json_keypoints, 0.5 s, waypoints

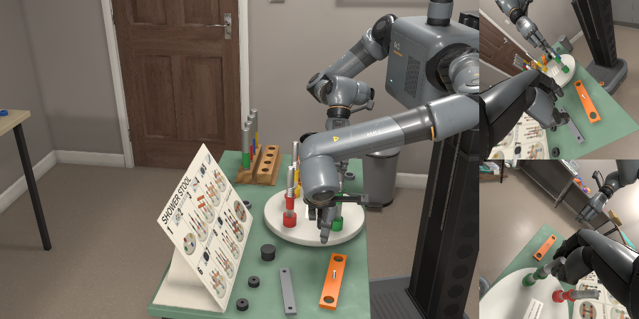R 349 122 241, 1 1 -100, 34 94 2, 11, tips 17 32 123, 25 61 125, 6 57 124, -14 43 57. L 481 401 233, 0 0 -100, 32 95 0, 36, tips 16 -20 124, 26 -73 125, 6 -73 124, -13 -40 66. Base. Camera 800 1314 916, -12 -88 -46, -99 15 -3
{"right": {"points": [347.3, 120.3, 361.2, 343.6, 107.5, 241.0, 354.1, 136.6, 241.5], "thumb": [16.8, 31.7, 122.8], "index": [24.8, 61.1, 125.3], "middle": [5.6, 57.3, 123.6], "ring": [-13.6, 43.1, 56.6]}, "left": {"points": [481.0, 400.8, 353.0, 489.8, 427.4, 232.9, 471.6, 374.0, 233.0], "thumb": [16.4, -20.1, 123.5], "index": [25.9, -73.1, 125.1], "middle": [5.6, -72.8, 124.5], "ring": [-13.1, -40.3, 66.4]}, "base": [0.0, 0.0, 0.000]}

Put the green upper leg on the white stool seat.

{"right": {"points": [349.6, 117.6, 348.6, 346.6, 110.9, 228.4, 353.4, 129.7, 228.8], "thumb": [21.1, 58.0, 112.5], "index": [22.8, 40.1, 116.3], "middle": [5.6, 49.6, 120.2], "ring": [-13.5, 43.2, 56.7]}, "left": {"points": [480.8, 400.6, 353.0, 489.7, 427.3, 233.0, 471.4, 373.8, 233.1], "thumb": [16.4, -20.2, 123.5], "index": [25.9, -73.7, 125.1], "middle": [5.6, -72.6, 124.5], "ring": [-13.2, -40.1, 66.4]}}
